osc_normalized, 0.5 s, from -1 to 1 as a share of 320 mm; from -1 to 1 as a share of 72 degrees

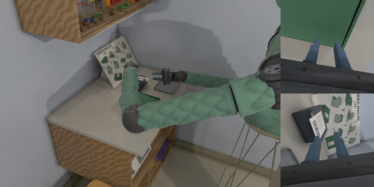R 833 -374 128, 98 7 -21, 21 1 98, 30. L 822 -29 137, 0 0 -100, -2 100 0, 32. Base. Camera 151 1107 1048, 40 -74 -55, -88 -48 1

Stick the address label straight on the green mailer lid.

[0.144, 0.008, -0.131, 0.000, 0.000, 0.000, 0.45, 0.000, 0.000, 0.000, 0.000, 0.000, 0.000, 0.42, 0.000, 0.000, 0.000]
